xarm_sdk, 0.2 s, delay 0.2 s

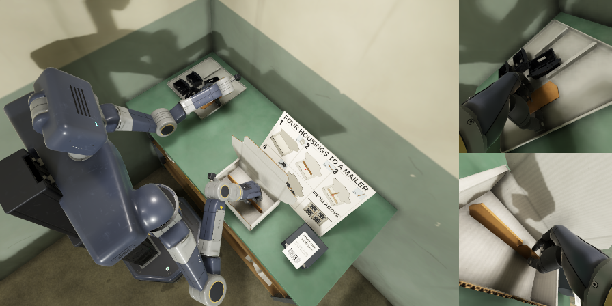R 394 -300 863, 4 -36 -93, 100 -4 6, 6, tips 15 31 125, 15 62 126, 6 43 74, -10 40 66, -21 39 60. L 615 222 823, 1 0 -100, 0 -100 0, 31, tips 15 -15 109, 16 -78 110, 6 -44 73, -10 -40 65, -21 -39 59. Base. Camera 93 -473 1906, 32 33 -89, 75 -66 2
right.set_servo_cartesian([394.2, -300.5, 862.5, 176.3, 21.0, 86.6])
right.set_gripper_position(56)
right.move_thumb(15.1, 31.2, 124.7)
right.move_index(15.4, 61.8, 125.9)
right.move_middle(6.5, 43.2, 73.9)
right.move_ring(-9.9, 39.8, 65.6)
right.move_little(-21.5, 39.1, 59.9)
left.set_servo_cartesian([615.2, 222.5, 823.1, 180.0, -0.3, 0.2])
left.set_gripper_position(272)
left.move_thumb(15.2, -15.1, 109.2)
left.move_index(15.6, -77.7, 109.8)
left.move_middle(6.5, -44.0, 72.7)
left.move_ring(-9.8, -40.4, 65.1)
left.move_little(-21.1, -39.4, 58.9)
base.move(0.0, 0.0, 0.0)

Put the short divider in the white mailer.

right.set_servo_cartesian([394.3, -300.6, 862.3, 176.4, 21.0, 86.8])
right.set_gripper_position(53)
right.move_thumb(15.1, 31.4, 124.7)
right.move_index(15.3, 61.5, 125.9)
right.move_middle(6.4, 43.3, 74.1)
right.move_ring(-9.9, 39.8, 65.5)
right.move_little(-21.2, 39.2, 59.9)
left.set_servo_cartesian([614.9, 223.0, 818.9, 180.0, 0.2, 0.2])
left.set_gripper_position(217)
left.move_thumb(15.9, -20.1, 106.9)
left.move_index(16.4, -73.5, 107.3)
left.move_middle(6.5, -44.0, 67.6)
left.move_ring(-9.7, -40.4, 60.8)
left.move_little(-21.0, -39.4, 55.2)
base.move(0.0, -0.1, 0.0)
